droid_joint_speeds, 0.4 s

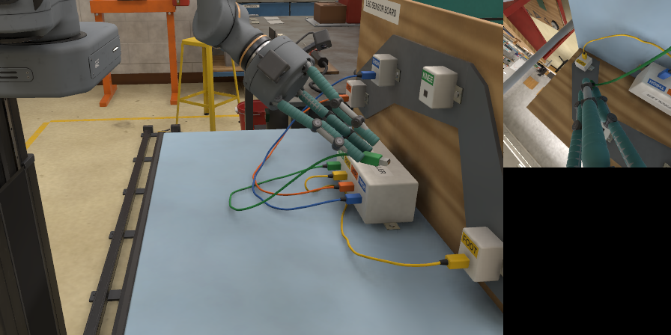R joints 80 -100 51 124 74 -65 102, 580 -192 190, 71 -47 -52, -44 29 -85, 20. Torso joints 862. Base. Camera 414 -881 460, 1 91 -40, 100 -1 0

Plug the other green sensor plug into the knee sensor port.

[0.14, 0.01, -0.36, 0.24, -0.93, 0.18, -0.07, 1.00, 0.000, 0.000, 0.000, 0.000]
